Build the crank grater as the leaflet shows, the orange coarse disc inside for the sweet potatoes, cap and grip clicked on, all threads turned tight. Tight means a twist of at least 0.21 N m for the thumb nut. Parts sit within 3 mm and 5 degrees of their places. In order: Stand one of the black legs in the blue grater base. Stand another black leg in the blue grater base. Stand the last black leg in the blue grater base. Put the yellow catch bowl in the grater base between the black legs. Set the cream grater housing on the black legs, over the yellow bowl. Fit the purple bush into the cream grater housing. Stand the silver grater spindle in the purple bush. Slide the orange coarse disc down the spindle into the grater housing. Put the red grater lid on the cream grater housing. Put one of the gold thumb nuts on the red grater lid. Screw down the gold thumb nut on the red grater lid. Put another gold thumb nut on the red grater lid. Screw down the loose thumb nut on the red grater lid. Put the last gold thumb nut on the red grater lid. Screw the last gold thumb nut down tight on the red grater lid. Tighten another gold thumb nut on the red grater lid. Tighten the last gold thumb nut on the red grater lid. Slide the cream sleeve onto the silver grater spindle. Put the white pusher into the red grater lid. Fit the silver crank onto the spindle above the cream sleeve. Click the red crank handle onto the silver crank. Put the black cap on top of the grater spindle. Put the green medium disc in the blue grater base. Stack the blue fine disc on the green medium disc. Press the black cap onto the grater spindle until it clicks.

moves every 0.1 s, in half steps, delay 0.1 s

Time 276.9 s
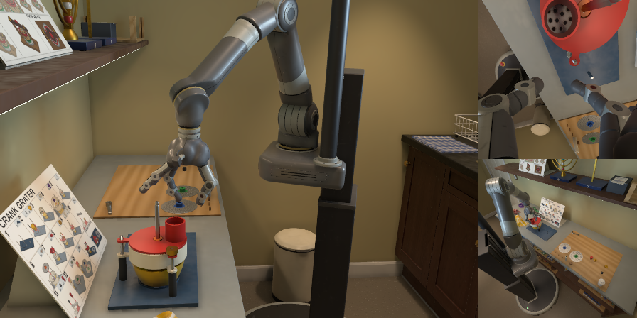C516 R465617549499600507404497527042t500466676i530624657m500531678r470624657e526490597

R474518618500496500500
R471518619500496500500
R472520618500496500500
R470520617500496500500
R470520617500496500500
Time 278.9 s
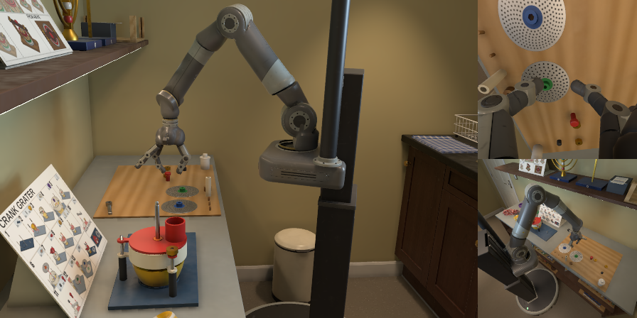C516 R432639681499600502400499510042t500466676i530624657m500531678r470624657e492500644

R470520617500496500500
R470520617499494502500
R471520619499494502500
R472520618500496500500
R473524614500496500500
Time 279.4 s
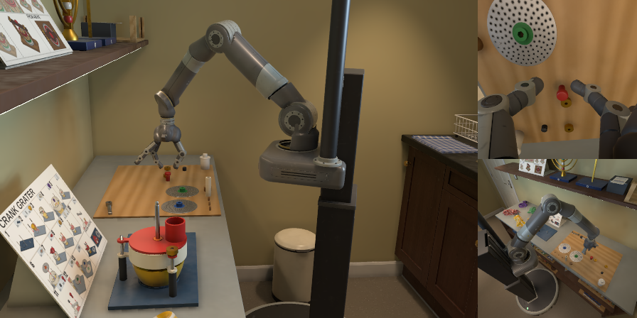C516 R424645714500600500400500505042t500466676i530624657m500531678r470624657e483514664

R476530600499496502500
R481536580
R486536550501498503500
R492532523
R498518506
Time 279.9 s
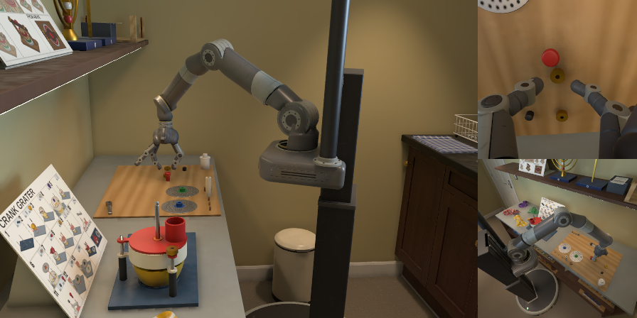C516 R420654733500600499400500502042t500466676i530624657m500531678r470624657e478527676

hold
hold
hold
R500500500
hold
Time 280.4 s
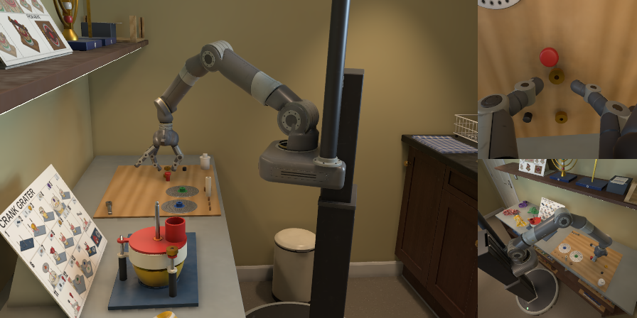C516 R420655733499600500400499502042t500466676i530624657m500531678r470624657e478528677

R500506500
R501518498
R501528498
R500532500
R500526500
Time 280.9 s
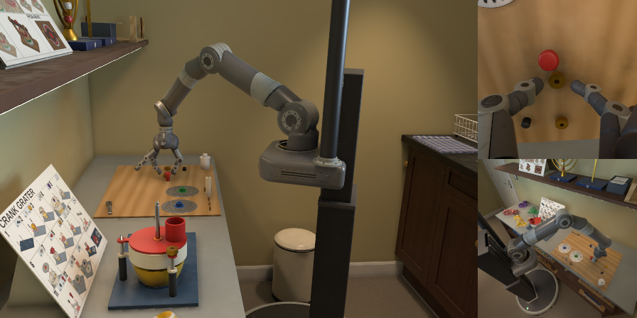C516 R420660733500600500400500502042t500466676i530624657m500531678r470624657e477532678

R500516500
R498506499500500500500
hold
hold
Rt500505500m500495500
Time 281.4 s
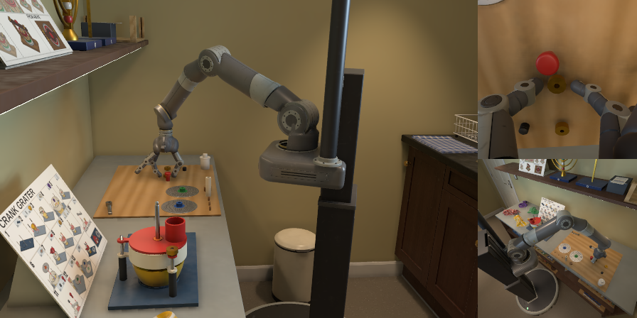C516 R420662733500600500400500503042t500466676i530624657m500531678r470624657e476533679

Rt500510500
Rt500505500
Rt500505500m500495500
Rt500504500m500496500
Rt500503499m500496499r500500501
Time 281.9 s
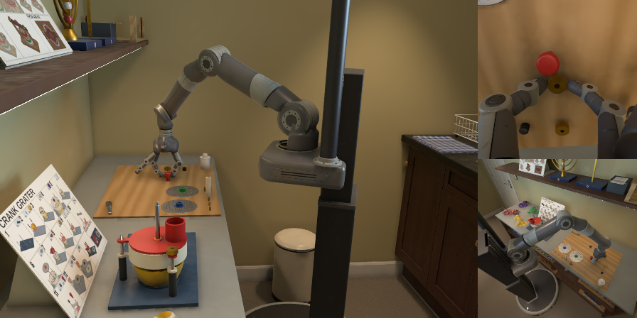C516 R420662733500600500400500503028t500472676i530624657m500524678r470624657e476533678

Rt500509498i500495504m500489497r500495504
Rt500513496i500493506m500482494r500493506
Rt500514495i500492506m500482493r500490508
Ri500492506m500482493r500493505
R498500499t500513496i500492506r500496503
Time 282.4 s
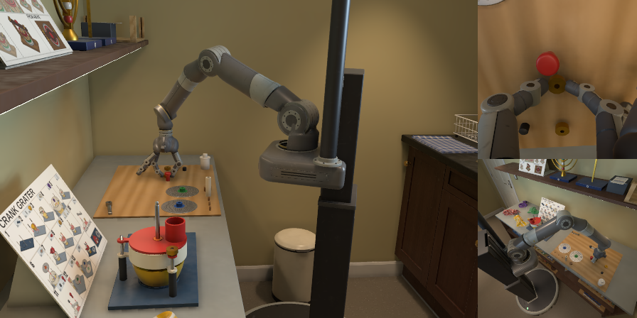C516 R420663733500600500400500503022t500475675i530617663m500521677r470612667e476533678

R500494500i500492505r500499501
R500486500i500492505r500501499
R500476500i500492505
R500472500t500512496i500492505m500483494
R500478500i500492504r500496502
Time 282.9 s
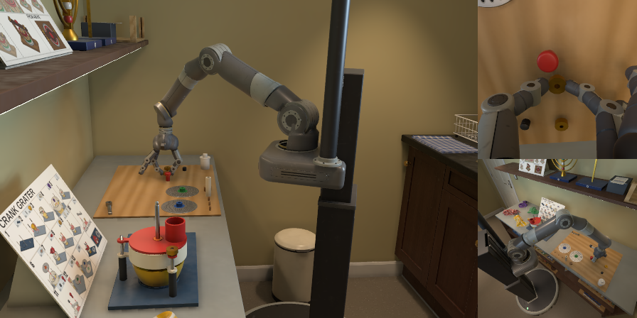C516 R419659733500600500400500502022t500476675i530605671m500521677r470608670e477531678

R500486500t500511496i500491504m500484494r500494503
Rt500511497r500494503
Rt500510497i500496502m500485495r500494503
Rr500494503
Rm500486495r500494503
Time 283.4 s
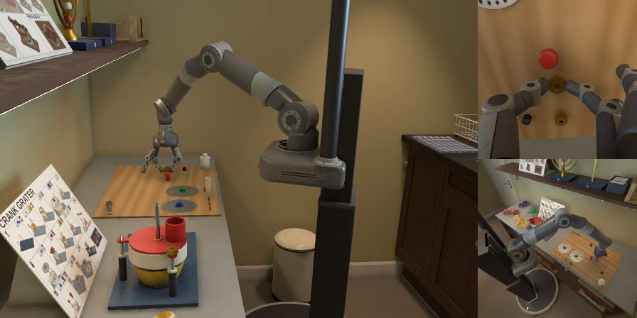C516 R419656733500600500400500503023t500476675i530595676m500522677r470600674e478529677

R503494499t500509497m500487495
R502480494m500487496r500497501
R503464486t500508498m500488496e506474479
R507454462
R511454436
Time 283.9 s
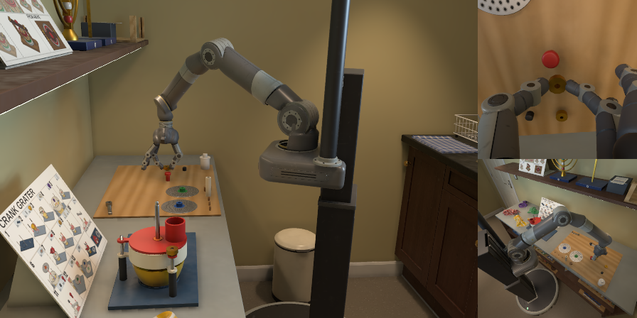C516 R420650729499600500400499502023t500475676i530594676m500522678r470595676e479523673

R518464409m500489496
R522474393t500507498
R521480384m500491497
R522482382t500506498
R523484385
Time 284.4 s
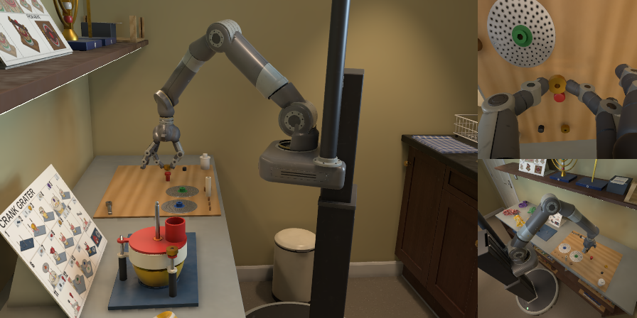C516 R426642699499600500400499503023t500475676i530594676m500522678r470595676e486507656

R523486385m500491497
R521486384
R521486384
R523486385
R521486384
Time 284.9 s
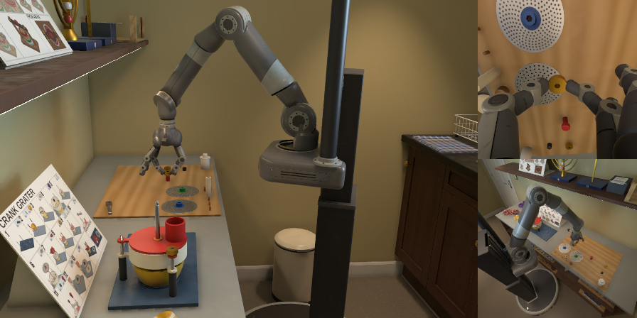C516 R432638667499600500400499503023t500475676i530594676m500522678r470595676e495497640

R522486382
R522488382
R521488384e532482448
R523486385e533484450
R522486382e533486457
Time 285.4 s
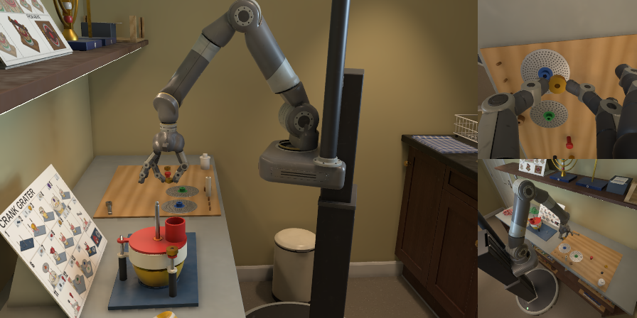C516 R438635634499600500400499503023t500475676i530594676m500522678r470595676e504492625

R522486382e530490460
R521486384499500502500e529490462
R523486385e526492463
R524484383e524496464
R521484384e521500465
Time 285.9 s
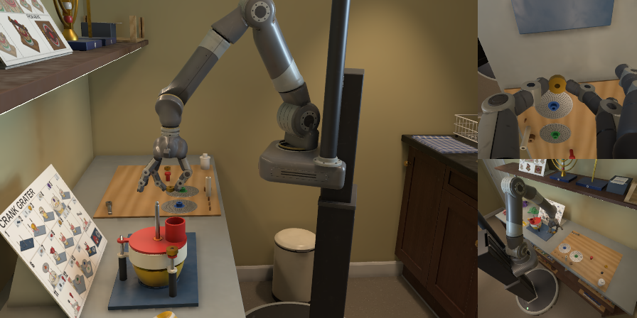C516 R445631601498600501400498503023t500475676i530594676m500522678r470595676e512489614

R521484384e517502464
R521482384e515504465
R523482385e515506465
R523482385e514508462
R521480384e510510461
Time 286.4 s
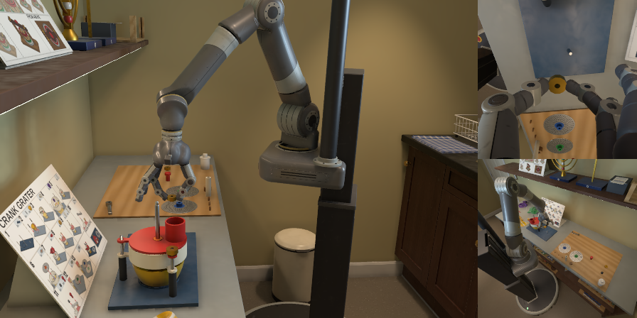C516 R450626572499600501400498503023t500475676i530594676m500522678r470595676e516490606

R522480389e508512460
R519486401
R516494416
R510508444
R507518470
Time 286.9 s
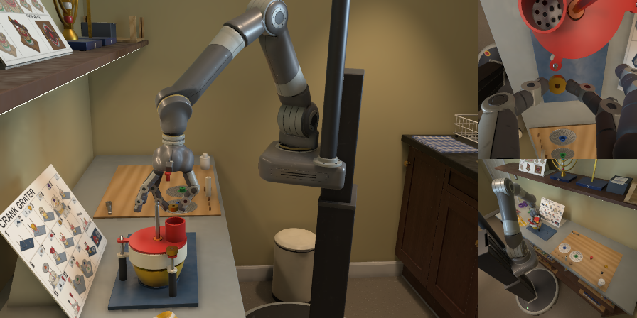C516 R455624544499600501400499503023t500475676i530594676m500522678r470595676e517495593

R502512488
hold
hold
R501500503
R501504503
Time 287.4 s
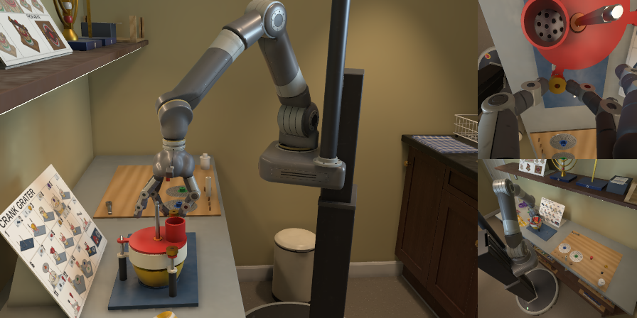C516 R456626542499600500400499503023t500475676i530594676m500522678r470595676e517496592

R499508502497500501500
R499512502
R501512503
R501512503
R500510500
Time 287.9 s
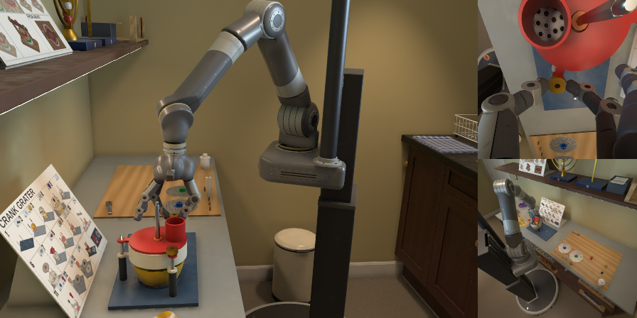C516 R456629543498600499400498503023t500475676i530594676m500522678r470595676e516496592

R500506500
R500504500
hold
hold
hold
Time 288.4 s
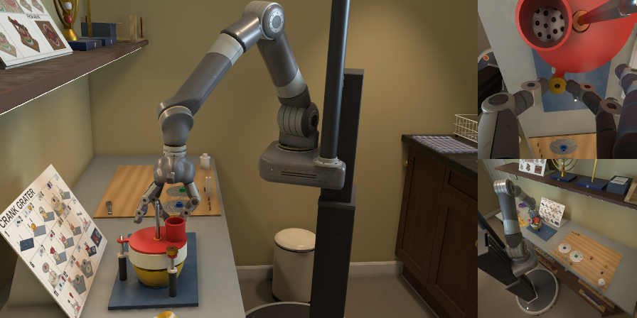C516 R456630542498600499400498503023t500475676i530594676m500522678r470595676e515497591

hold
R500502500501500498500
R500504500
R500506500501500498500
R500504500
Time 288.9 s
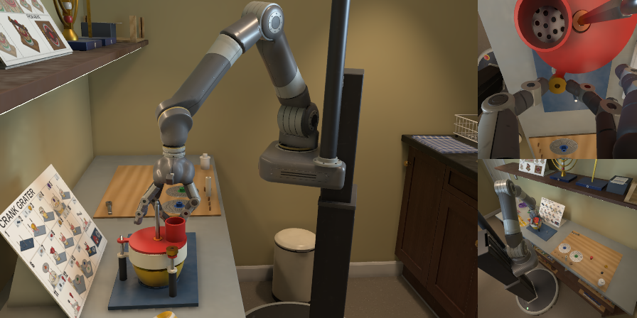C516 R456631542499600500400499503023t500475676i530594676m500522678r470595676e514498590

R500504500501506498500
R500502500500542500500
R500500500500580500500
R500500500500596500500t500507498m500490497
R500500500500598500500m500489497
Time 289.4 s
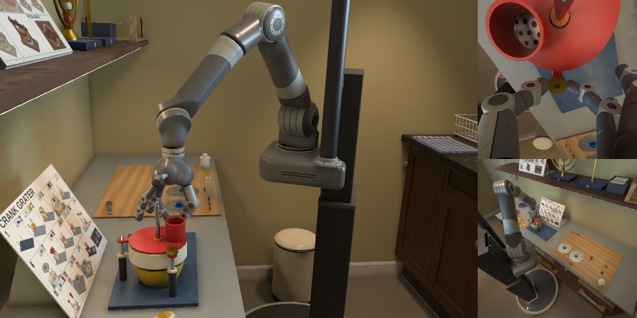C516 R456631542500600500414500551023t500475676i530594676m500522677r470595676e517498587

R500500500500596500500
R500502500498590499500t500505498m500492497
R500502500494554498500t500502499m500497499
R499502502490516498500t500499500m500501500
R499502504486502497500t500498500m500502500
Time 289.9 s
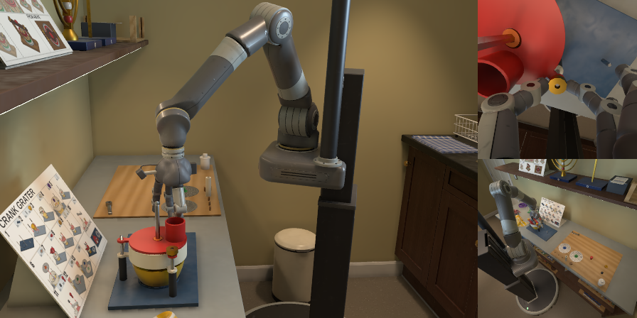C516 R456631542501600496460504592025t500475676i530594676m500523678r470595676e520499585

R499502502485492499500t500497500m500503500
R499502502490456503500t500497500m500503500
R501500503495420507500e484494520
R500498500498406510500t500498500i500507497m500502500r500507497
R501500498498404510500i500516491r500518490
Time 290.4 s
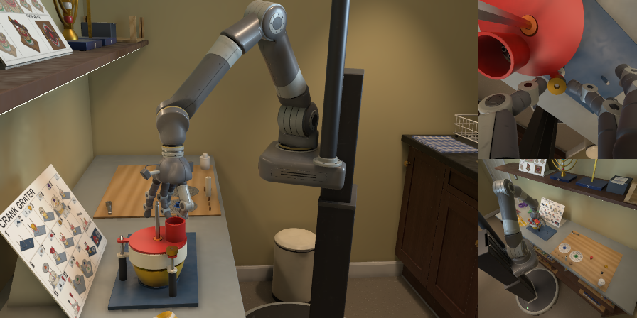C516 R456632542502599489420508560032t500471676i530596676m500526678r470596676e516497591

R500500500498404510500i500517491r500520489
R499500502498402510500i500516490m500501500r500518488
R499498502498402510500i500513491r500512490
R500498500498404510500t500504500i500512490m500497500r500508493
R500500500498404510500t500505500m500496500
